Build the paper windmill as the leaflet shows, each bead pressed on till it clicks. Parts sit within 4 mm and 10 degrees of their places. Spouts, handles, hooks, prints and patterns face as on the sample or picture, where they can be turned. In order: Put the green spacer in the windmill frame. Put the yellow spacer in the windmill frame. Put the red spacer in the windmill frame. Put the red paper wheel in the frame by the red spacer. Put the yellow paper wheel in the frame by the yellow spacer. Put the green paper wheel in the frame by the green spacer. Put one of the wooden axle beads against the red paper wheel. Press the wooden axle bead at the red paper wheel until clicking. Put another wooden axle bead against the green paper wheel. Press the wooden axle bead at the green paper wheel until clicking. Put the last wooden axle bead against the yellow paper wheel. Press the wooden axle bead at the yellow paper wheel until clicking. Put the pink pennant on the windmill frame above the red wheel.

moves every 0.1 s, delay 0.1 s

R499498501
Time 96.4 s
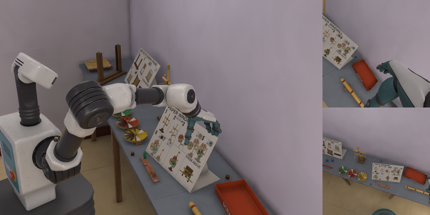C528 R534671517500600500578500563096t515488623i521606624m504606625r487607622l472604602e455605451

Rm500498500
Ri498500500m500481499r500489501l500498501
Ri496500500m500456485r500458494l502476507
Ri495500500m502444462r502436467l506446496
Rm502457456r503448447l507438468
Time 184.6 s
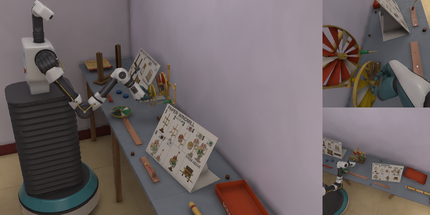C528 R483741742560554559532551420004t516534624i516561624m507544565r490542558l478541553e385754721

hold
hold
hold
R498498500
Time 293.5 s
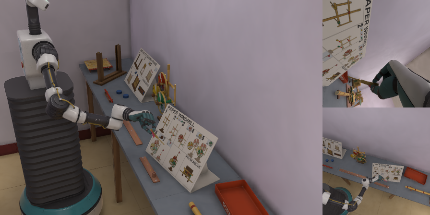C528 R490726620540541418579439508000t515536624i516555626m506545564r490543557l478542552e376703634

R506480525502505513500t501507498i500494498m500499504r500499503
R507480526502502515500t501508498i501492498m500500501r500500501l500500501
R507479526502499516500t501507498i501493498
R506479527503496518500t501506499i501494498
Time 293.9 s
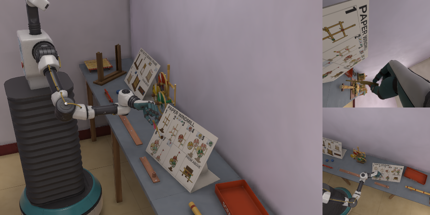C528 R493719629526549417589454500000t515536624i516556626m506544568r490541560l479540554e383711643

R506478529502492519500t501504499i501495498
R506477530501488520500i501496499m500500501r500500501
R505477530499484519500t500503499i500497499m500500502r500499501l501499501
R504477530498481517500i500497499r500499502l501499502
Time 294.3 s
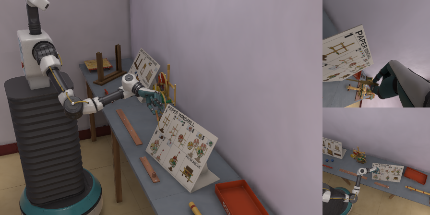C528 R496712640520558421597478508000t515535625i516555626m506544567r490542560l478541554e391713650

R505476534497481513500i500497499m500500502r500499502
R506471541496484509500m500500502r500500502l500500502
R508467549497489506500
R509464555
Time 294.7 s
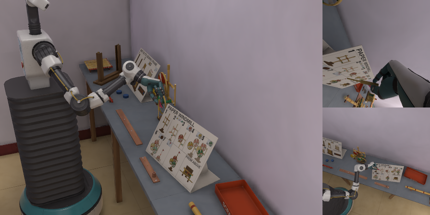C528 R499702654528560425594497533000t515535625i516556626m506544570r490541562l479540556e400713658

R510462560
R509462560
R508461559
R507462558
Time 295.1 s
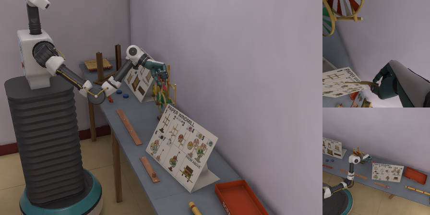C528 R503688677529560426593500537000t515535625i516556626m506544571r490541563l479540557e415713692

R507462559
R506463559
R506463560
R505465560
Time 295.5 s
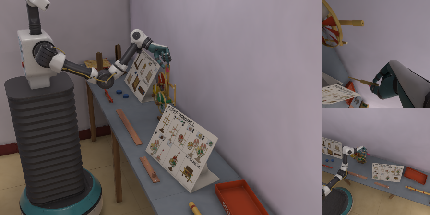C528 R507674701529560425593500537000t515535625i516556626m506544571r490541563l479540557e421701720

R505467560500499500500
R504468561
R503474557
R501484548
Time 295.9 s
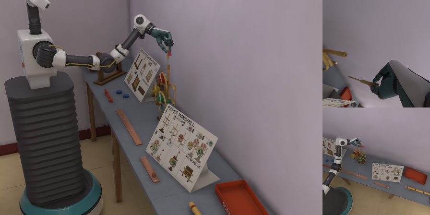C528 R510660725529560425593501537000t515535625i516556626m506544571r490541563l479540557e421684738

R501494534
R500501520
R499504509
R498504503
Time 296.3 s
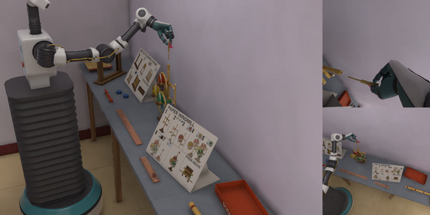C528 R511657740529560425593501537000t515535625i516556626m506544571r490541563l479540557e419675745

R498502501
R498501501
hold
R498501501
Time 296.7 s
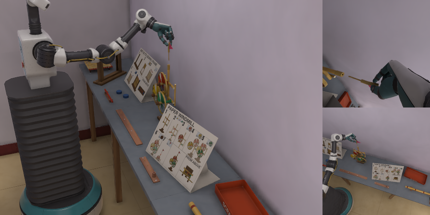C528 R511659741530560426593500537000t515535625i516556626m506544571r490541563l479540557e418676746

hold
R498501500
R498501500
R499502500
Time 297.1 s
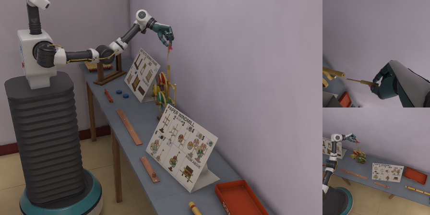C528 R511660741530560426593500537000t515535625i516556626m506544571r490541563l479540557e418677746

hold
R498500501
hold
R498500501
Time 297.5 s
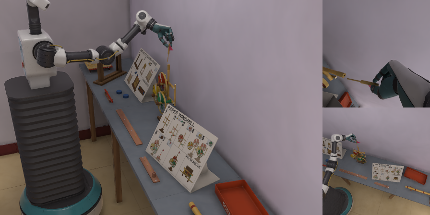C528 R511661741530560426593500537000t515535625i516556626m506544571r490541563l479540557e418678746

R498499500
hold
R498499500
hold
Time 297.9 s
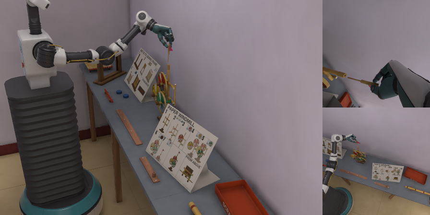C528 R511662741530560426593500537000t515535625i516556626m506544571r490541563l479540557e418678746

R498500501
hold
R498500501
hold
